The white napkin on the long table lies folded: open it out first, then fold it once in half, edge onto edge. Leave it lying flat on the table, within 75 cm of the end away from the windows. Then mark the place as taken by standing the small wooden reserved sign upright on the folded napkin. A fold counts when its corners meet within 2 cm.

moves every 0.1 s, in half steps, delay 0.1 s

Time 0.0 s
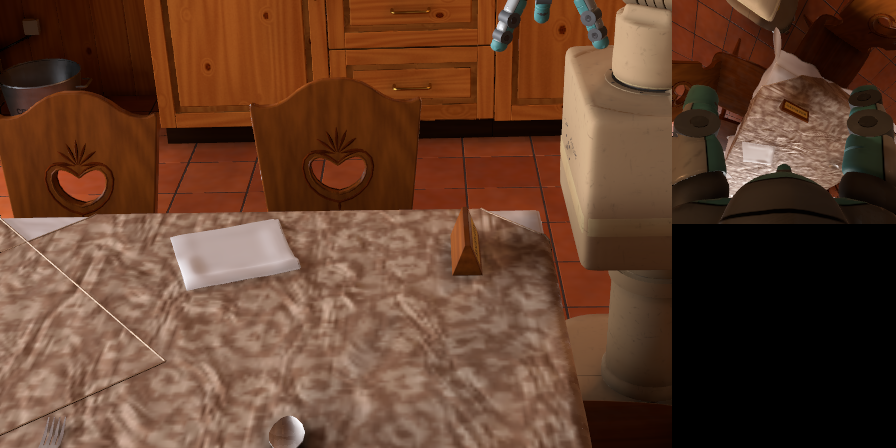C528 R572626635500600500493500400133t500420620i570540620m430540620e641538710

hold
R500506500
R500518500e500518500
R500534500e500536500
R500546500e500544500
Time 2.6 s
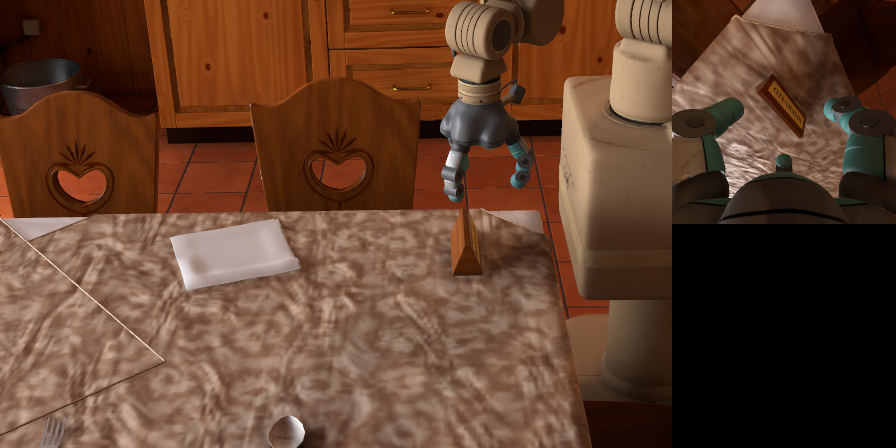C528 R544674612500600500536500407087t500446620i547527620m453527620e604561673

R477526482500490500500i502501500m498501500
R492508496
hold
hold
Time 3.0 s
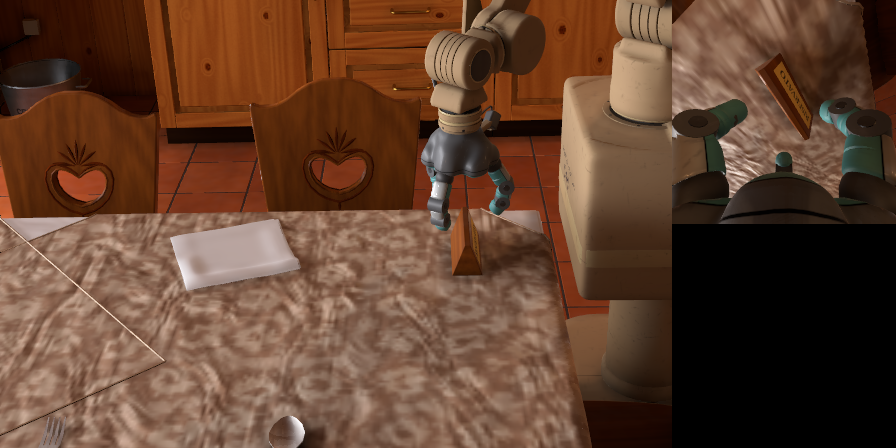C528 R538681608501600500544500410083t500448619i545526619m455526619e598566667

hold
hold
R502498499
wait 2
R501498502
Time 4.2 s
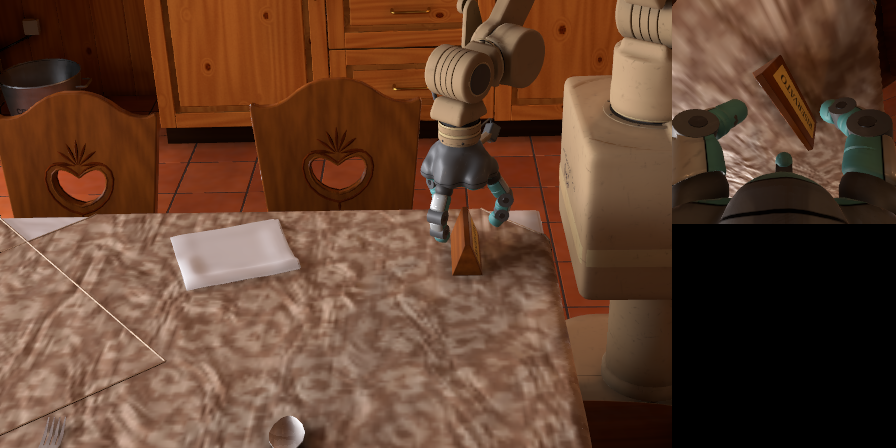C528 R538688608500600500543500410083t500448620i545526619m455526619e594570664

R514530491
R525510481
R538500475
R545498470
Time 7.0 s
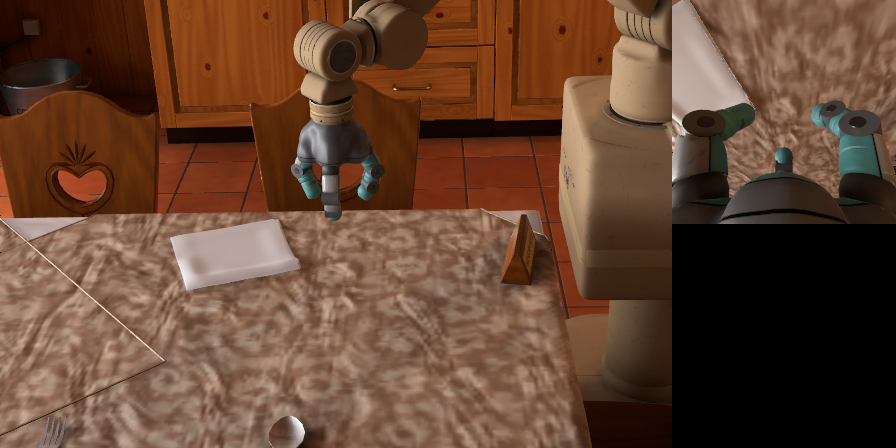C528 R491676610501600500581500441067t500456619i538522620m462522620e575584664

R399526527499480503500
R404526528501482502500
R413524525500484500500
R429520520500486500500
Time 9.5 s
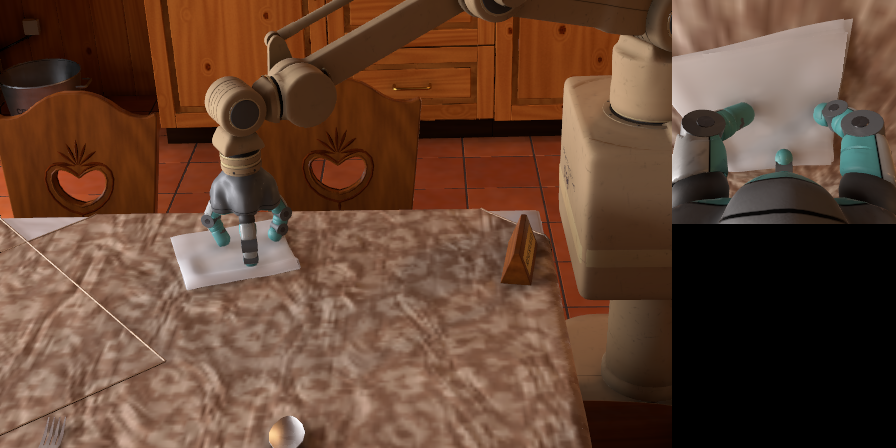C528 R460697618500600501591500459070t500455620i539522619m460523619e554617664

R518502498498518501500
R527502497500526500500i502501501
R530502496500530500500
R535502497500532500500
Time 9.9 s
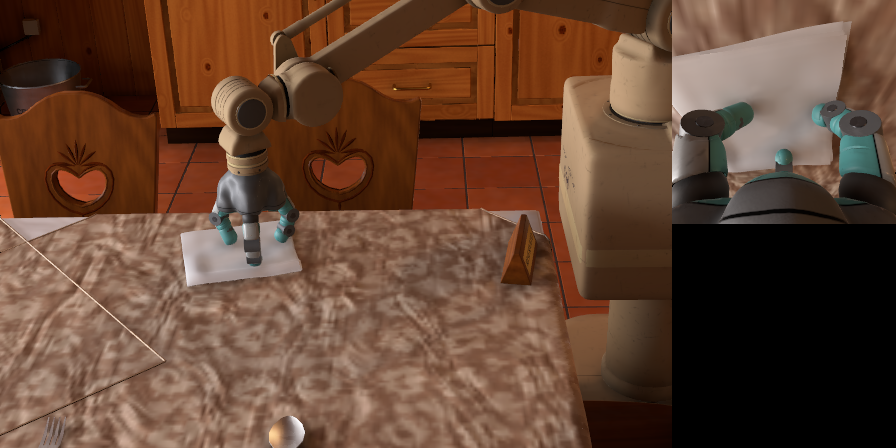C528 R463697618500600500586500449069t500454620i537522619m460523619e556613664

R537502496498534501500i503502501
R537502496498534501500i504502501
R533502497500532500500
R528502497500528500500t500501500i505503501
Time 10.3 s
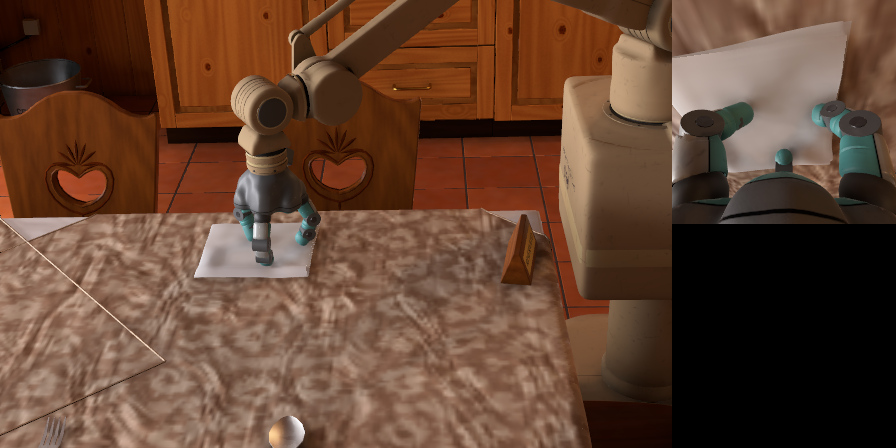C528 R471697618500600500569500428069t500454620i537522619m460523619e560604663

R523496499500522500500t500502500i500500501m501499500
R507472508500508500500t500504500i498499500m504498500
R491446522500494500500t500508498i489494497m510494497
R467442547500486500500t500517494i478487490m521488491
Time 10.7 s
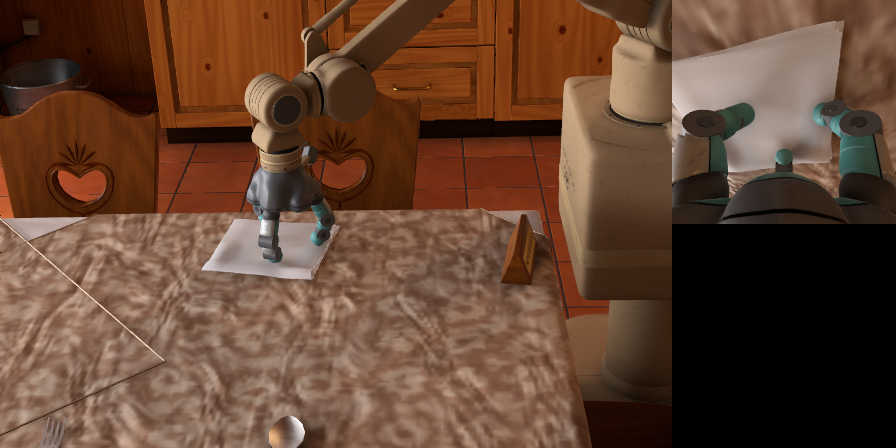C528 R474695618500600500560500420068t500456620i538522620m461522619e561600664

R451452567500482500500t500501500i499499500m500500501
R446472573500482500500t500500502i503502502m498501503
R454486564499486503500t500499502i501500502m500500502
R472494537t500509497i488493495m512493495
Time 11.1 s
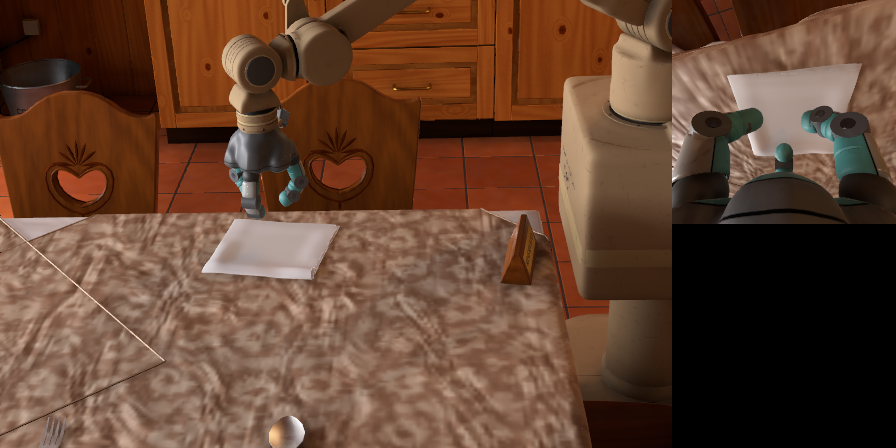C528 R465685630501600500569500428050t500463618i529517618m470518618e559599670

R492498513500498500500t500500501i501500501m501500500
Ri505503502m496503502
Rt500495502
R501498497
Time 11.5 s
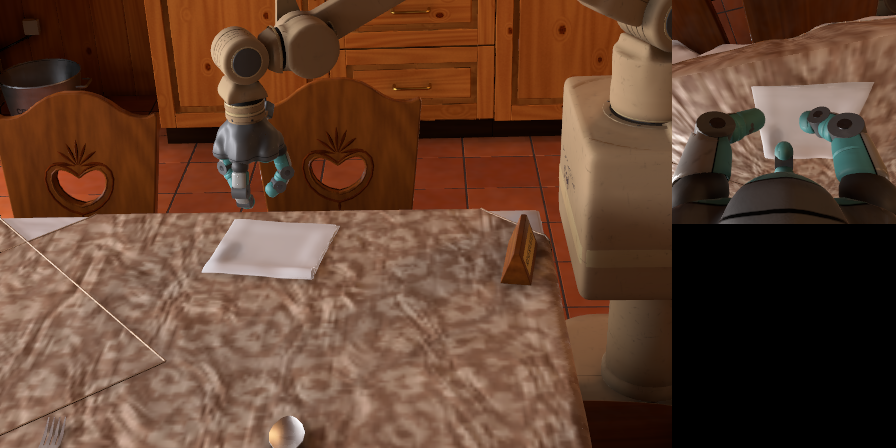C528 R461685635500600500572500430047t500465619i528516619m471517619e558600672

R506498487500510500500t500497500i504502501m496502501
R509500478500520500500t500499500m498501500
R513502470500526500500t500496500i505503500m496503500
R514504466500528500500t500499500i502501500m498501500
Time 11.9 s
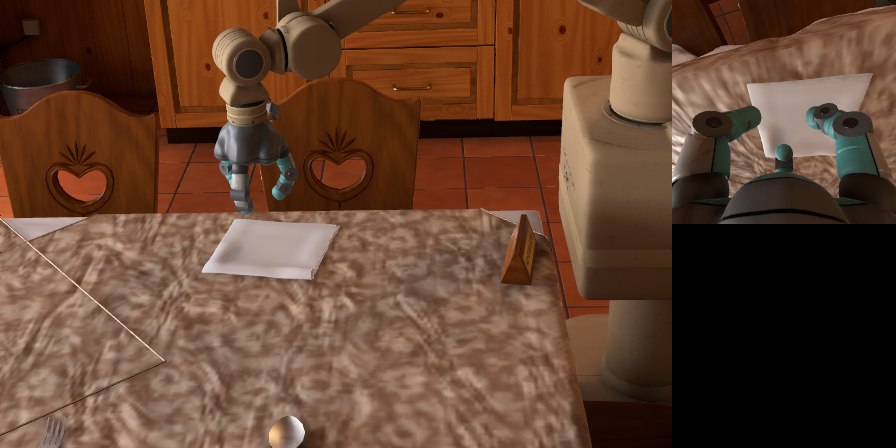C528 R463685632500600500565500424055t500462620i533519620m468519620e559600671

R515508463500530500500t500496500i504502500m496502500
R515512463500532500500t500499500i501501500m499501500
R514518466500532500500t500495500i504502500m496502500
R513522470500532500500i504502500m496502500
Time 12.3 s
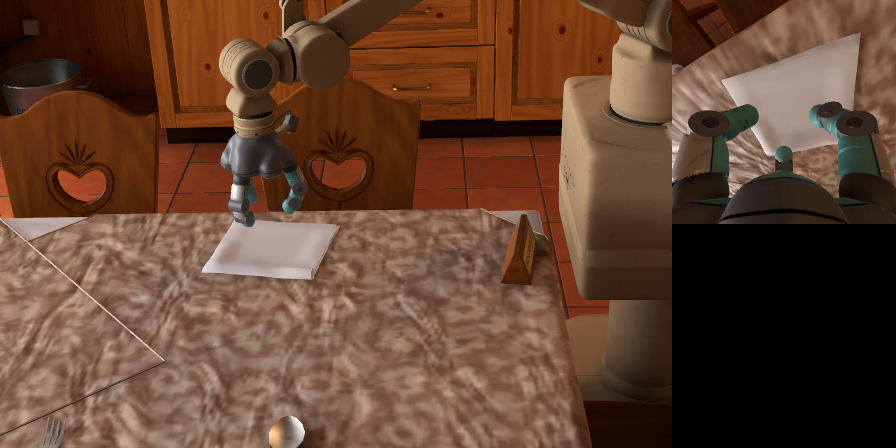C528 R465686625500600500548500412061t500459620i536520620m465520620e559601668

R509526478500530500500t500496500
R508528485500528500500
R505526490500524500500
R503522497500518500500
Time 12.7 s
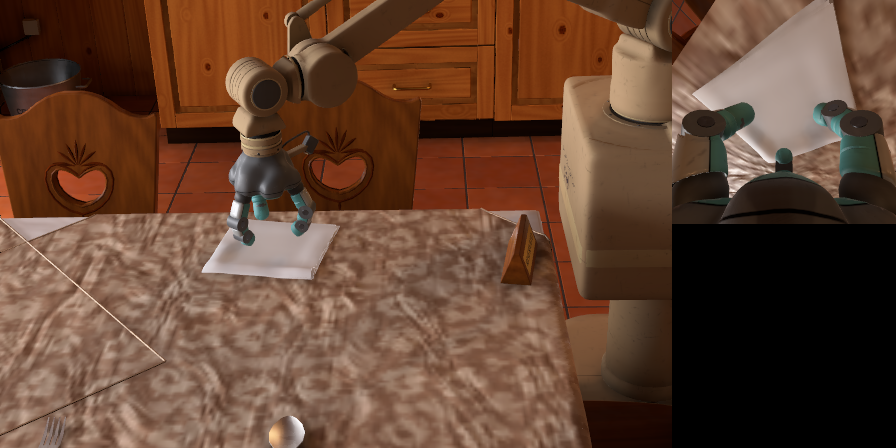C528 R468692620500600500527500404069t500455620i539522620m461522620e559604665

R500516500
R500512500500502500500
R500512500
R500512500
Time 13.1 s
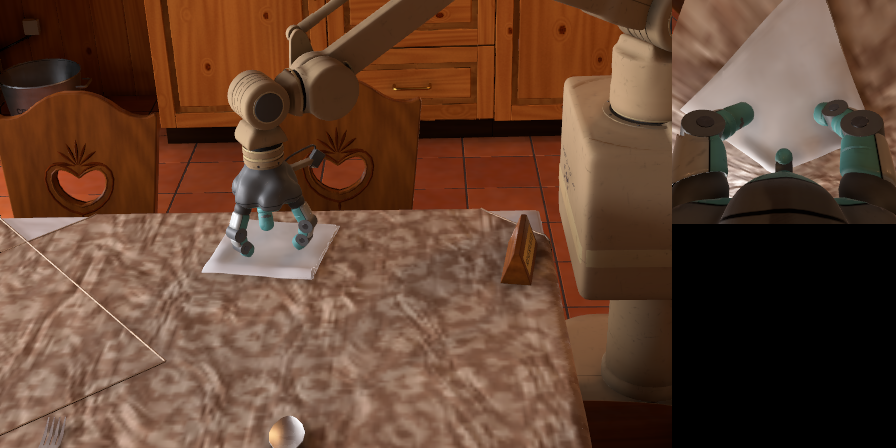C528 R468696619500600500519500402070t500455620i539523620m461523620e558606664

R501508502
hold
hold
hold
R501504497500502500500
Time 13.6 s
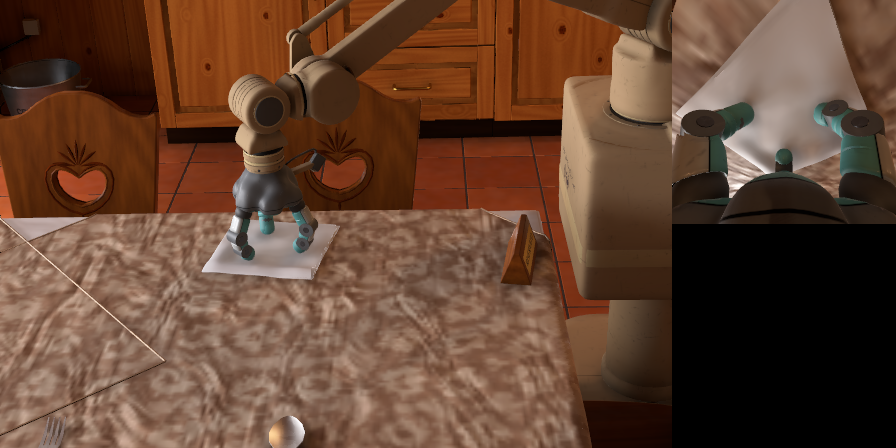C528 R468697619500600500519500402070t500455620i539523619m461523620e558606664

R509504489500508500500
R520504478500516500500
R529502467500526500500
R535502461500532500500
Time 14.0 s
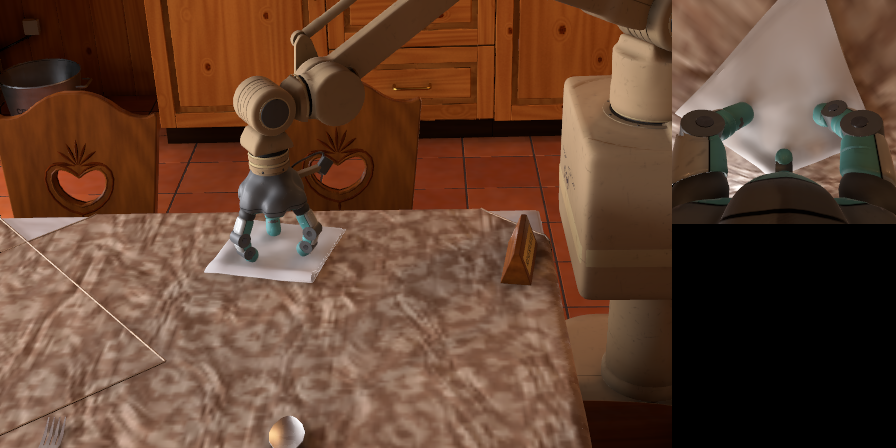C528 R471697616500600500507500400069t500454620i538522619m461523620e560605663

R538502456500534500500i502501501
R540502455500534500500m499500500
R541502453500536500500
R542502454500536500500
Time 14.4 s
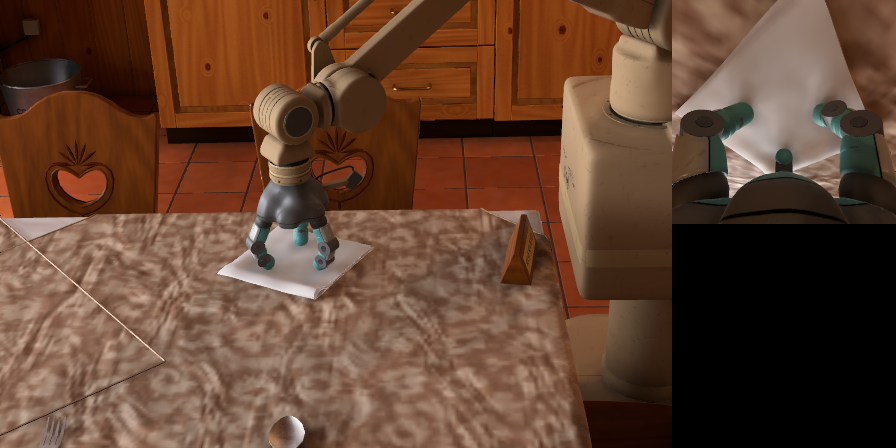C528 R479697608500600500485500401069t500454620i538522619m461523620e563603659

R542502454499536498500i503502501
R540502455499536498500
R539502453500536500500i504502501
R541502453500536500500t500501500
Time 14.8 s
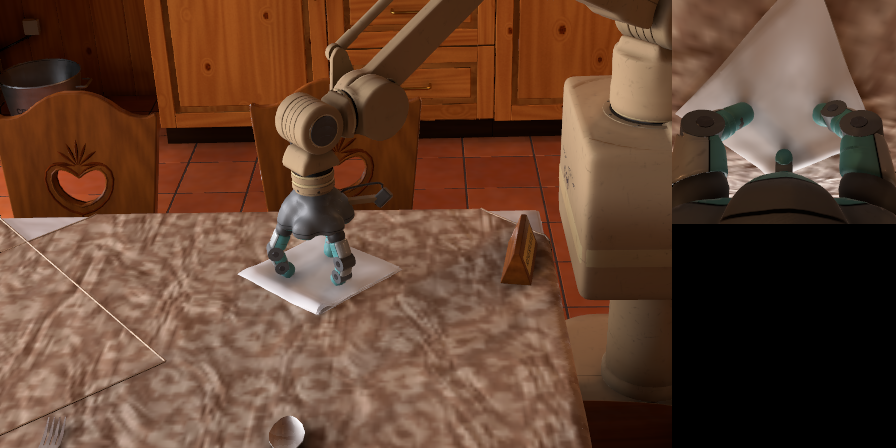C528 R487697598500600500459500409070t500454620i538522619m460523619e566601655

R541502453500536500500
R541502453500536500500i504502501
R542502454500536500500
R542502454500536500500
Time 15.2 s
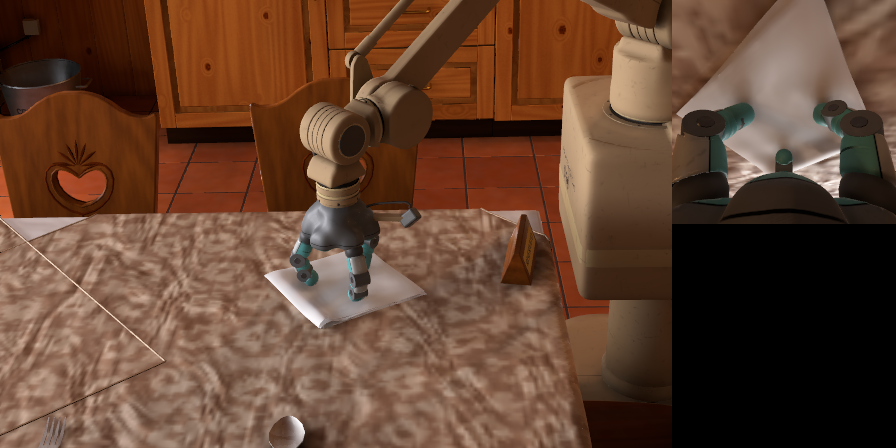C528 R497697587500600500434500425069t500455620i539522620m460523619e571600650

R540502455500536500500
R539502453500536500500t500499500i504502501
R540502455500534500500
R537502458500532500500m501500501
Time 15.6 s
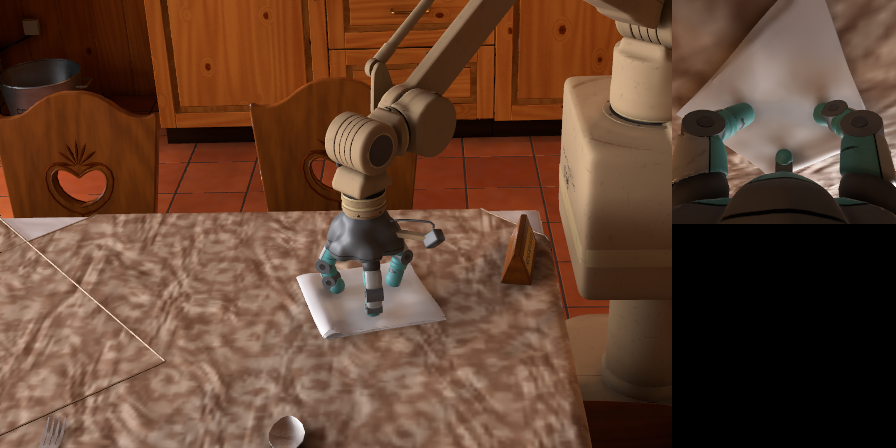C528 R505697578500600500416500445070t500455620i539522620m460523619e575600646

R532502464500528500500i504503501
R526500470500524500500t500501500i501501500m502499500
R517494482500522500500t500502499i497498499m503498499
R508484493500524500500t500506499i492495498m507496498
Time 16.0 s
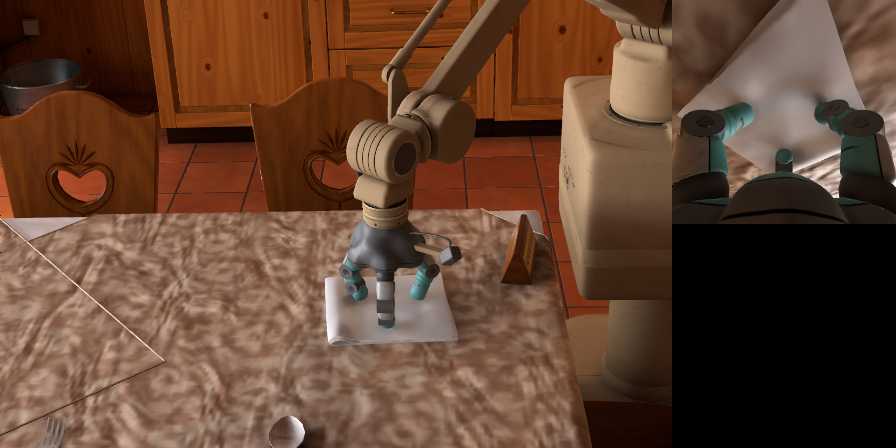C528 R511697572500600500408500460070t500455620i540523620m461523620e577600643

R504476499500526500500t500511497i486492495m513492495
R503472497500530500500t500512496i484491494m515491494
R506472494500532500500t500499501i502501501m499501501
R510474492500534500500t500498502i502501502m498501502
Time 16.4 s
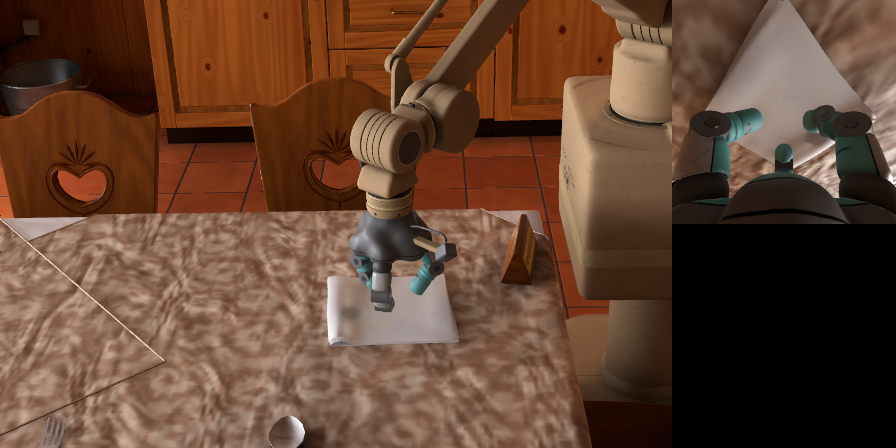C528 R512692571500600500401500483044t500465617i527515616m473516616e579597644

R516476490500534500500t500496503i506504504m494504504
R517478488500534500500i502501502m498501502
R518482485500532500500
R520486485500532500500t500504499i496497499m505497499
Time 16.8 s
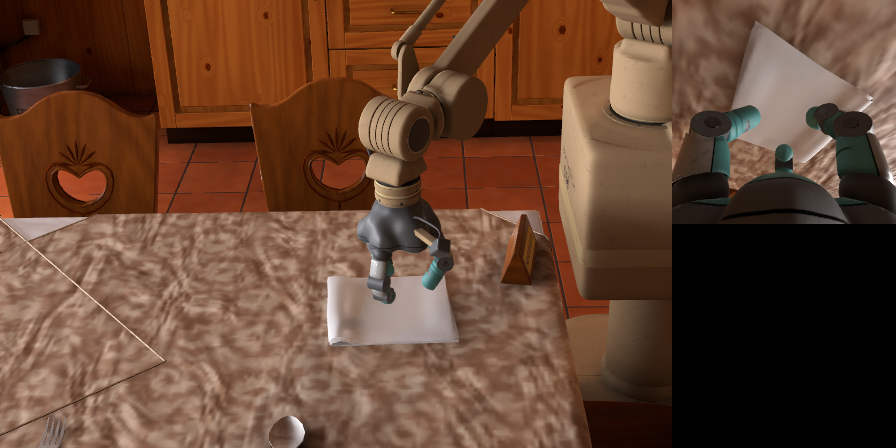C528 R515687569500600500400500506054t500461620i532518619m468518619e581595644

R522488484498534501500t500501500i499500500m501499500
R522490484498534501500t500501500i501500500m499500500
R524492484500532500500
R522494484500530500500
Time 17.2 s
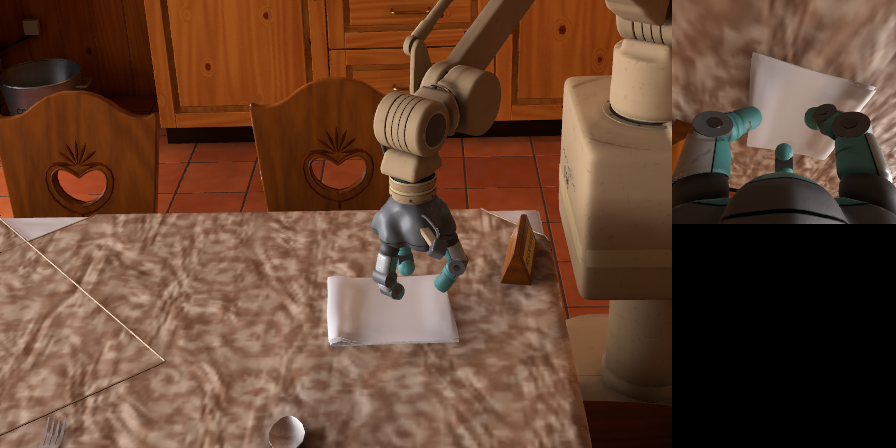C528 R520685565500600500406500533052t500463619i531518619m469518619e584593643

R518496485500528500500
R517498488500524500500
R510498492500514500500
hold
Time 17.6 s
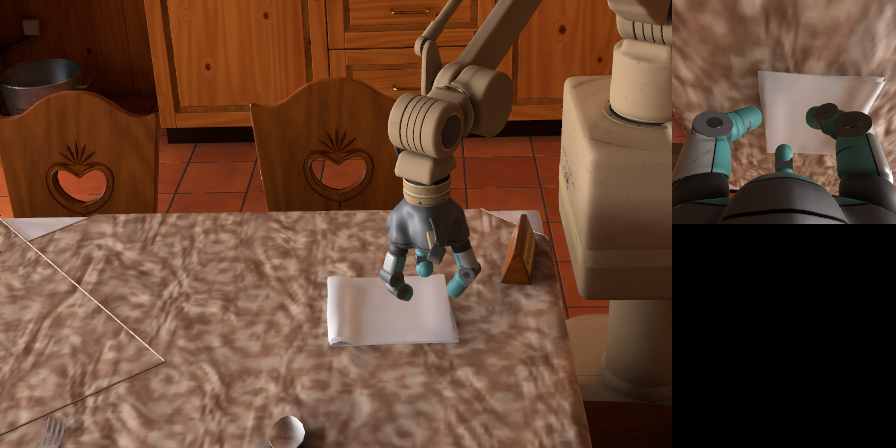C528 R524685563500600500413500549053t500463619i532518619m468518619e586593642

hold
hold
R503506497500510500500
R504512494500522500500
R503518495500528500500
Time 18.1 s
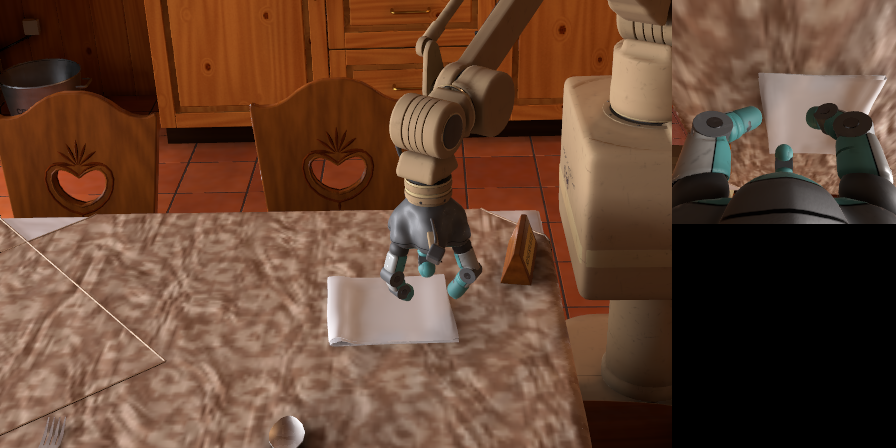C528 R524685562500600500414500551053t500463619i532518619m468518619e586593641

R501522497500532500500
R502524499500534500500
R502524499500536500500
R500524500500534500500
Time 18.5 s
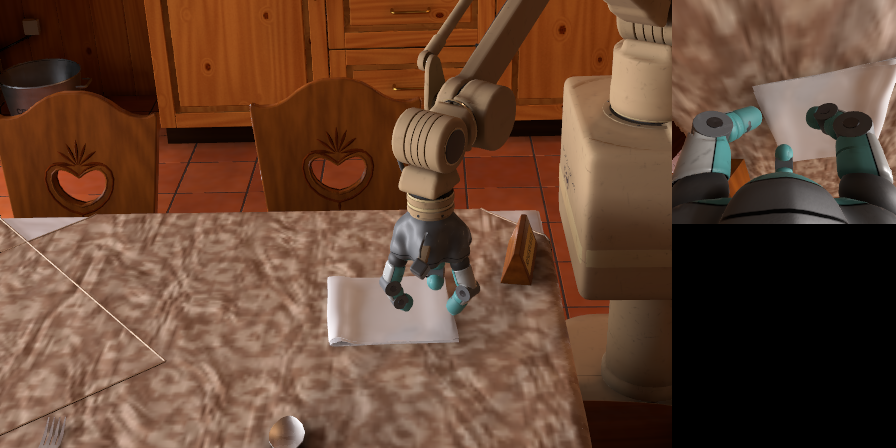C528 R524690562500600500428500570053t500463619i532518619m468518619e585596640

R500522500500530500500
R500516500500524500500
R500512500500518500500
R500512500500510500500
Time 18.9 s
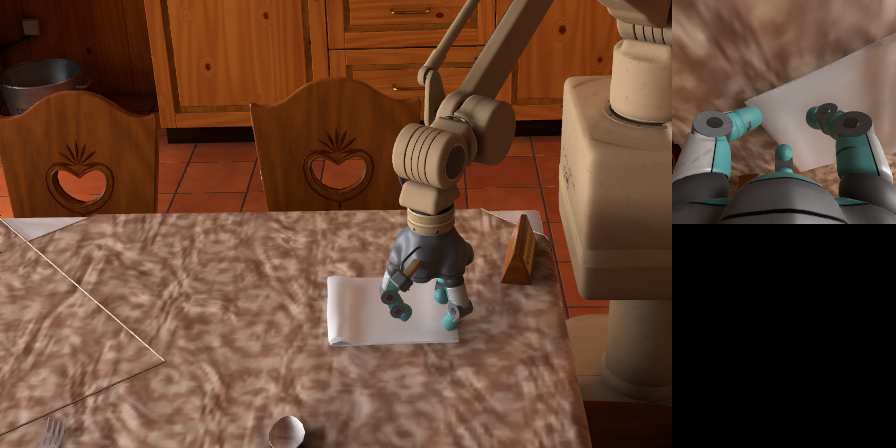C528 R524695561500600500447500585053t500463619i532518619m468518619e584599639

R500514500500504500500
R500512500
R501512502t500501500i499500500m501499500
R501510502t500502499i497498499m503498499
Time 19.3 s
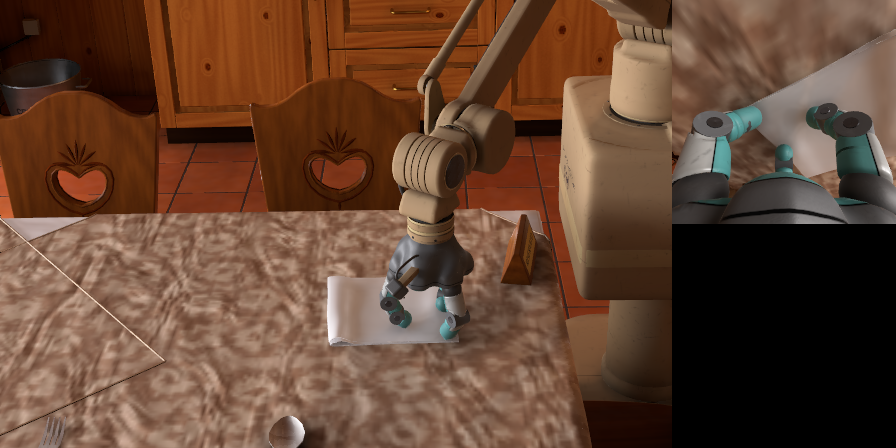C528 R524697561500600501450500587053t500463619i532518619m468518619e584600638

R500510500t500509496i489493495m511494495
R499512498t500516492i480488488m520489488
R500512500t500520489i476486482m524486482
Rt500515492i482489486m519489486
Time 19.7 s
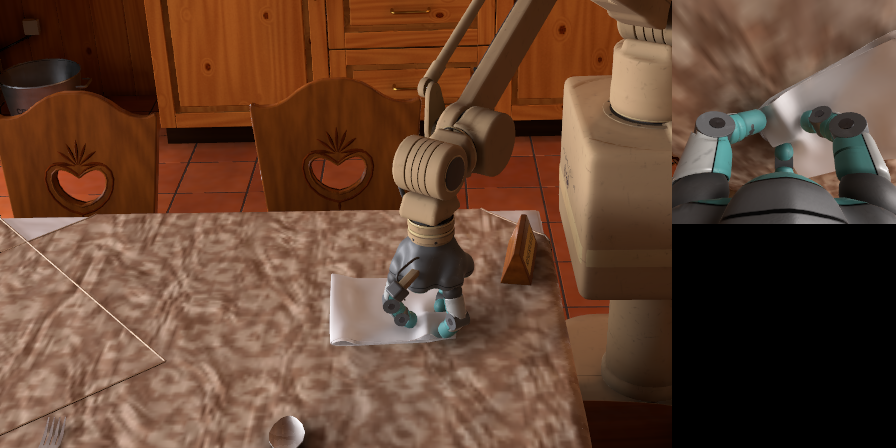C528 R524698561500600500450500587034t500471616i523513615m477513615e583601638

Rt500510496i490494493m511494493
Rt500505500i495497500m505497500
Rt500504500i494497499m506497498
Rt500506498i493496496m507496496
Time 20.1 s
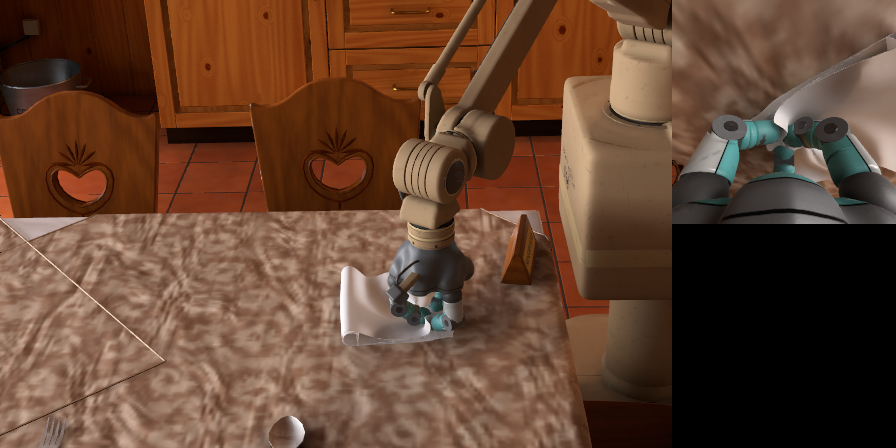C528 R524699562500600500450500587005t500484611i510506608m490506609e583601638

Rt500507496i491495493m509495493
Rt500508496m510494492
Rt500508495i490494492
Ri490494491m510494490
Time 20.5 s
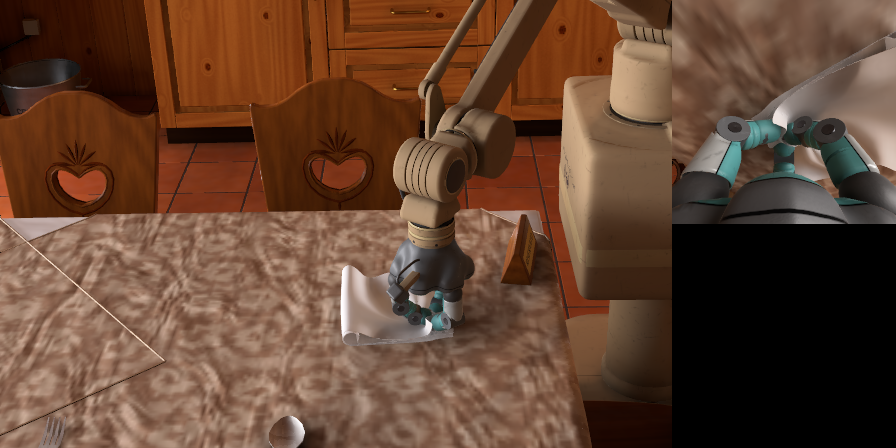C528 R524699562500600500450500587004t500485613i510506611m491505611e583601638

Rt500509494i489494490m511494490
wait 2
R494484500t500510493i488493489m512493489
R489462499
R488448502i488493488m512493487
R491448503t500510492i487493487m513493486
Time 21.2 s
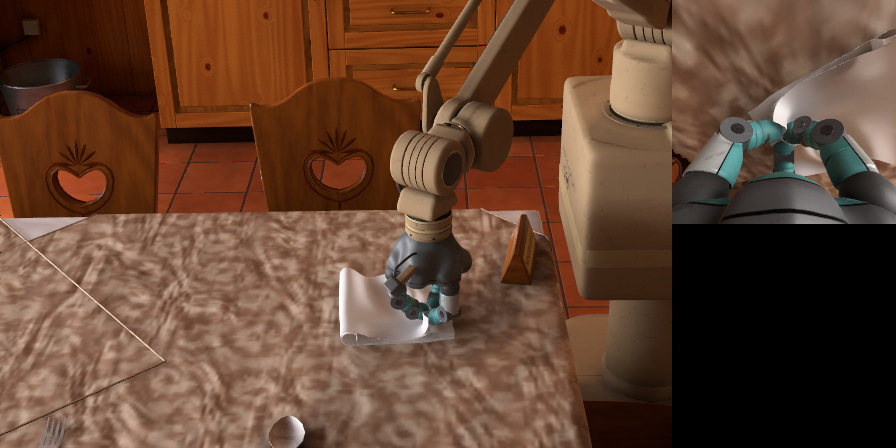C528 R523695561500600501450500587003t500486614i510506612m491505612e584599639

R494468502
hold
hold
hold
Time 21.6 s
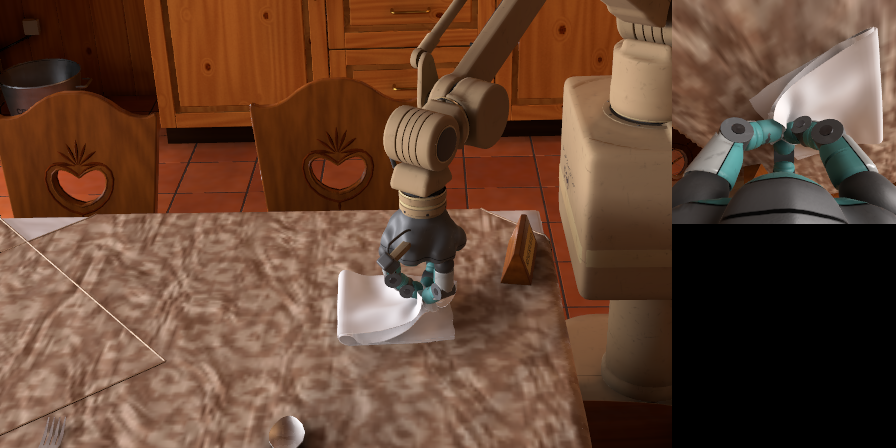C528 R522688562500600500450500587003t500486614i510506612m491505612e584597640

hold
R496484499497500503500
R487468500496500506500
R473452503494500506500
R458444501492500509500
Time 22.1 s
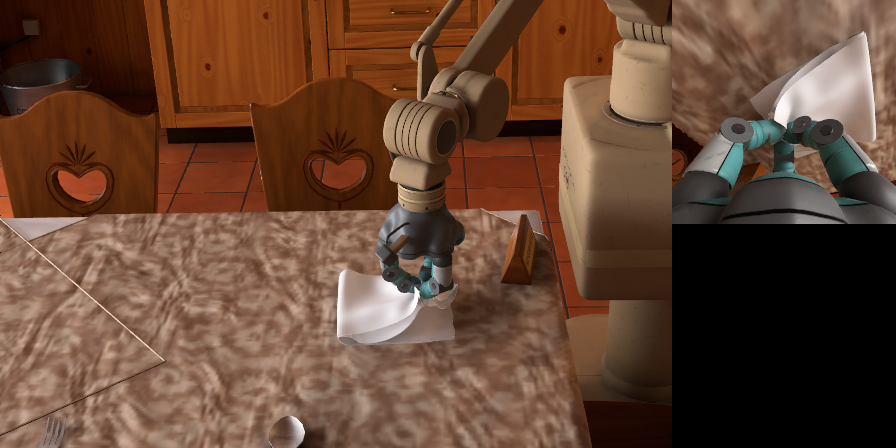C528 R520685562498600499450500587003t500486614i510506612m491505612e585595641

R442444503489500512500
R427452503490500514500
R415466503490500514500
R410478503488500515500
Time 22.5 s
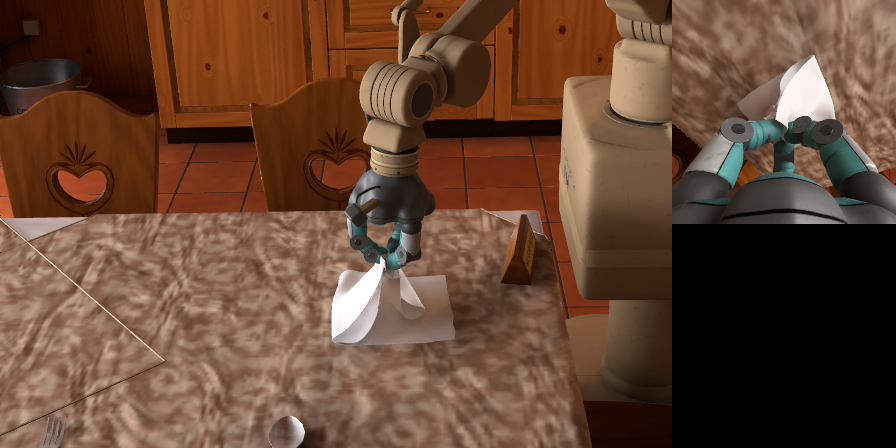C528 R508673562491599492450502587003t500486614i510506612m491505612e583593645

R408494503488500515500
R406506504489500516500
R408522501489500516500m513492486
R412532502488500515500
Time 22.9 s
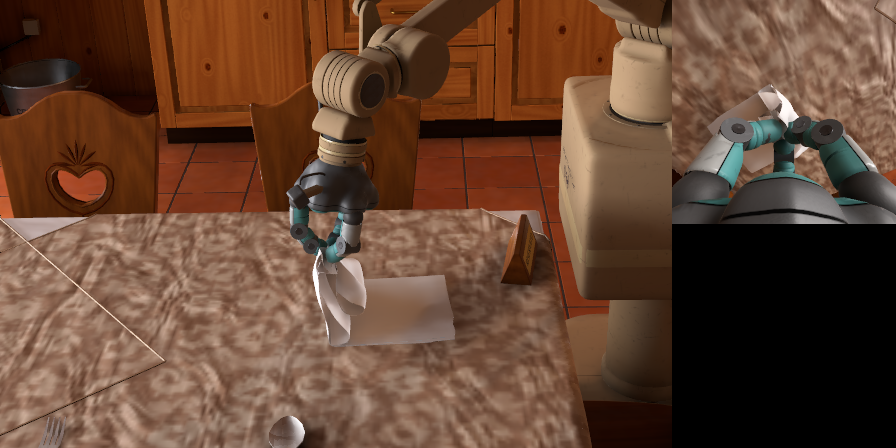C528 R486672562479596483450504586003t500486614i510506612m491505612e573603645

R418544502488500515500
R425556504490500514500t500511492
R438562504490500514500
R452564501490500514500i487492487
